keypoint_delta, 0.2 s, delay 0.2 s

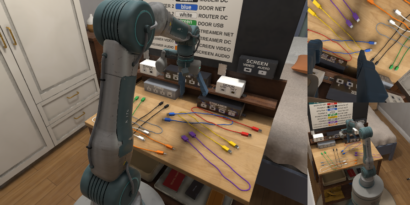R 111 471 772, -1 100 1, -91 -1 42, 86. Base. Camera 645, -3 56 83, 100 5 0

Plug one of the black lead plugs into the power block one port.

R443532553432502537543498485 B500500500
